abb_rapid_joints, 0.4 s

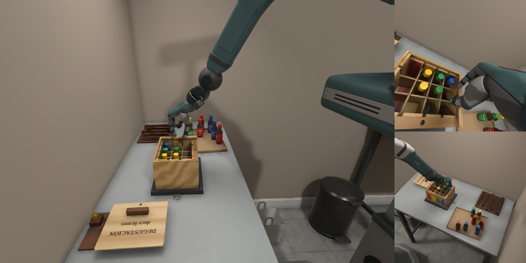R joints -64 57 94 -7 0, 317 571 950, 0 0 -100, 43 90 0, 14, tips 15 26 124, 15 67 126, 7 44 74. Torso joints 810. Base. Camera -320 537 1254, 91 -5 -42, -6 -100 -1
MoveAbsJ [-64.4,56.7,93.8,-7.4,0.1], vmax, fine, tool0;
g_MoveTo 14.2;
Set_thumb [15.0,26.3,124.4];
Set_index [15.2,67.1,125.6];
Set_middle [6.6,43.8,73.8];
Set_torso [810.2];
Set_base [0.0,0.0,0.0];

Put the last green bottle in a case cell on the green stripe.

MoveAbsJ [-54.5,59.7,85.4,-2.2,-0.2], vmax, fine, tool0;
Set_thumb [15.1,26.2,124.4];
Set_index [14.6,66.4,125.6];
Set_middle [6.5,43.9,73.5];
